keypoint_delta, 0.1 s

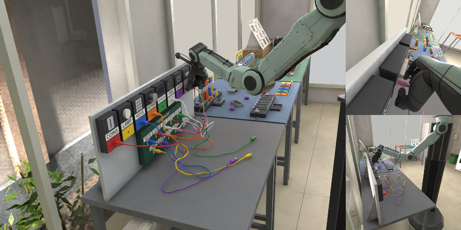R 53 493 1590, -35 93 10, 46 8 88, 16, tips 22 31 129, 23 80 130, 8 52 86, -13 49 76. Base. Camera 1550, -3 36 93, 100 8 0

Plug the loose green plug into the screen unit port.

R500500500502500505497499497t500501499i500500500m500500504r500500503 B500500500
